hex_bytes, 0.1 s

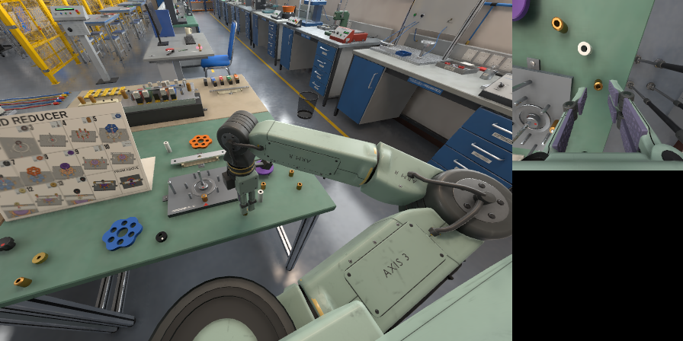R -36 456 310, -1 100 0, 47 0 -88, 36. Base. Camera 522, 0 72 69, 100 0 0

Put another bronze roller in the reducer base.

80D80885A800800800B39800800800
